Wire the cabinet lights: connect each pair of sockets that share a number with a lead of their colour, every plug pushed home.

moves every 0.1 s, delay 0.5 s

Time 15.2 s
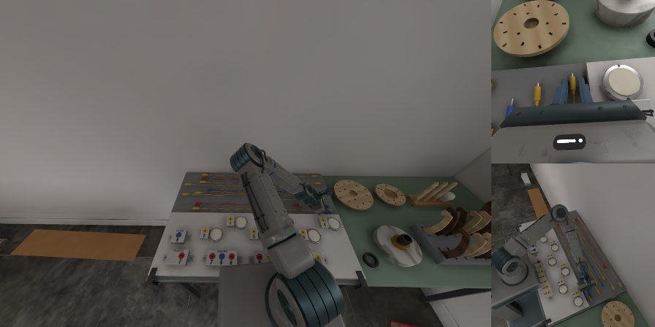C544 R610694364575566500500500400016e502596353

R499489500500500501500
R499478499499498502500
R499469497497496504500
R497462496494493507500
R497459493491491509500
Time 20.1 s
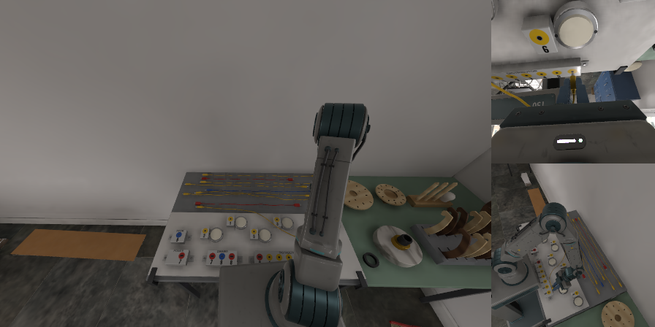C544 R575677309499574433600500498011e553549332

R500509500
R500510501
R500511501
R500511501
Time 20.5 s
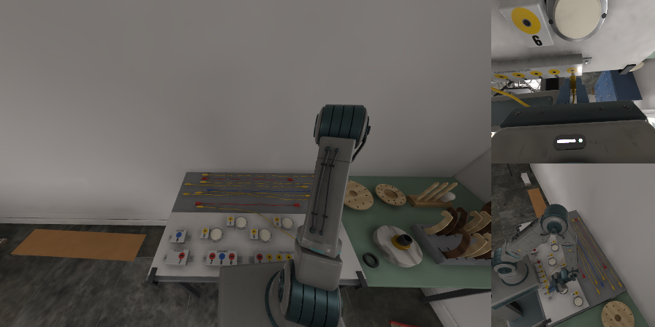C544 R574680304499574433600500498011e554551333

R500511501
hold
hold
hold
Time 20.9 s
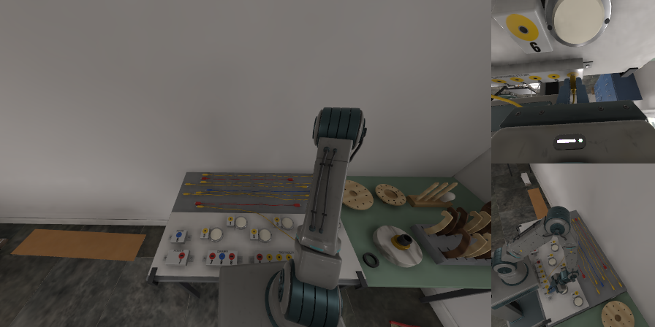C544 R575683304499574432600500498011e555554336

R500504501
R500500500
R500499500
hold
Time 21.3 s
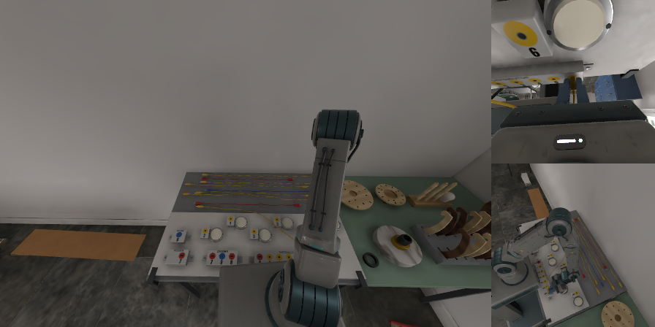C544 R575684304499572431600500498011e555555337

hold
R500500501
R500502501
R500504501
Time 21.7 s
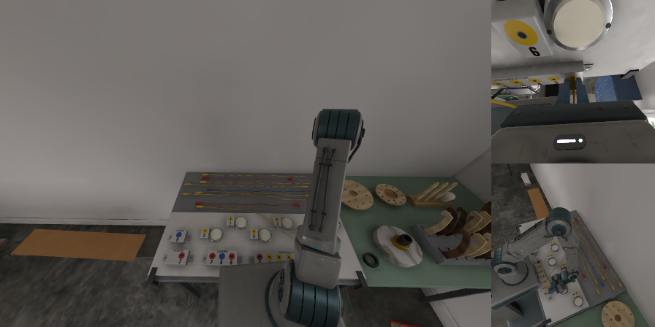C544 R575684304499574433600500498011e555554336

R500506501
R500505501
R500504501502500500510
R500503501502500500503
R500501501502500500508
R500497501
